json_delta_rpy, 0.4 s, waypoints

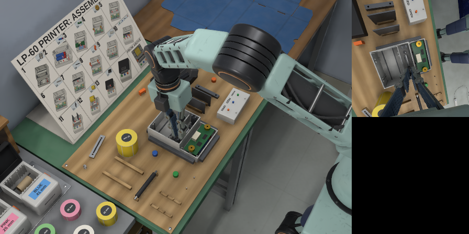R 508 -5 63, -17 0 -98, -98 1 17, 9. Base. Camera 120 628 1093, 32 -52 -79, -85 -53 0

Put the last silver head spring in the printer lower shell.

{"arm": {"position": {"x": -0.1, "y": 0.0, "z": 4.5}, "rotation": {"roll": 0.3, "pitch": -0.4, "yaw": -0.5}, "grip": 0.17}}
